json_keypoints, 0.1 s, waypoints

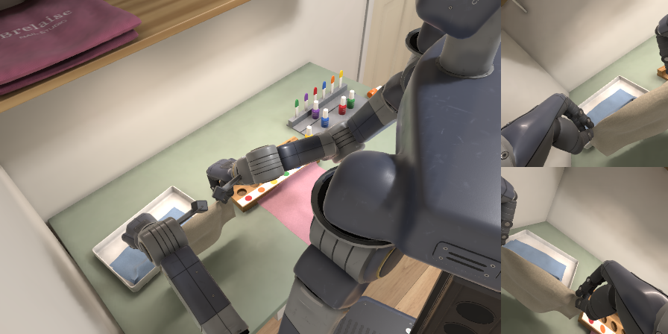R 472 36 165, 18 2 -98, 95 -25 17, 0, tips 15 31 125, 23 45 124, 6 44 124, -10 43 56, -22 42 51. L 524 225 166, 15 -11 -98, -95 25 -17, 0, tips 17 -35 123, 24 -46 124, 5 -41 122, -10 -43 56, -22 -42 51. Base. Camera 25 518 895, 41 -58 -70, -86 -51 -8
{"right": {"points": [451.0, 33.5, 283.1, 462.6, 38.6, 163.3, 481.7, 33.6, 166.7], "thumb": [14.7, 31.5, 124.8], "index": [23.0, 45.0, 123.9], "middle": [5.9, 44.4, 123.5], "ring": [-10.0, 43.3, 55.6], "little": [-21.8, 41.6, 50.7]}, "left": {"points": [506.8, 238.4, 283.7, 514.7, 227.5, 164.0, 533.8, 222.6, 167.4], "thumb": [17.1, -34.9, 122.9], "index": [24.2, -46.2, 124.3], "middle": [5.4, -40.8, 122.0], "ring": [-10.0, -43.2, 55.7], "little": [-21.8, -41.7, 50.9]}, "base": [0.0, 0.0, 0.000]}

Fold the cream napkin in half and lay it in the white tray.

{"right": {"points": [486.7, 32.3, 285.2, 501.6, 37.7, 165.8, 520.7, 33.2, 169.7], "thumb": [19.3, 68.5, 107.2], "index": [17.6, 31.5, 117.1], "middle": [4.2, 32.1, 115.3], "ring": [-10.3, 42.8, 55.8], "little": [-21.3, 41.4, 50.9]}, "left": {"points": [537.9, 238.5, 285.2, 550.0, 227.6, 165.8, 569.1, 223.2, 169.9], "thumb": [18.9, -65.3, 108.7], "index": [18.0, -31.0, 115.9], "middle": [3.9, -32.0, 115.4], "ring": [-10.0, -42.8, 55.7], "little": [-20.8, -40.0, 52.5]}, "base": [0.0, -0.2, 0.000]}
